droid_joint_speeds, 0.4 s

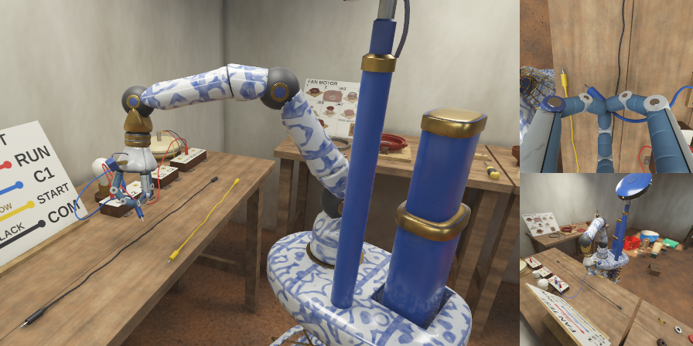R joints -48 27 -2 77 14 73 46, 381 415 117, -11 19 -98, 99 -4 -12, 1, tips 0 -8 130, 8 2 133, -9 2 133. Torso joints 358. Base. Camera -370 763 542, 64 -66 -39, -71 -70 3

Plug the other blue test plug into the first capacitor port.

[0.28, -0.26, -0.08, 0.25, -0.22, -0.35, -0.66, 1.00, 0.000, 0.006, -0.002, -0.005, -0.003, -0.004, 0.005, -0.003, -0.004, 0.000, 0.000, 0.000, 0.000]
